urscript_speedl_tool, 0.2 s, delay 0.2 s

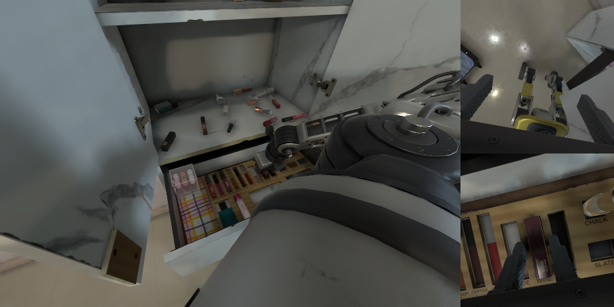R 123 471 392, -13 94 32, 92 0 39, 30. L -371 44 13, 1 100 1, 57 -2 82, 110. Base. Head -50 45. Camera 1314, 0 71 71, 100 0 0

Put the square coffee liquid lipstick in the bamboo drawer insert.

speedl(in_tool([0.026, -0.004, -0.065, 0.00, 0.00, 0.00]), a=5) # right
rq_move(185) # right
speedl(in_tool([0.000, 0.000, 0.000, 0.00, 0.00, 0.00]), a=5) # left
rq_move(0) # left
set_base([0.000, 0.000, 0.00])
set_head([0.00, 0.00])
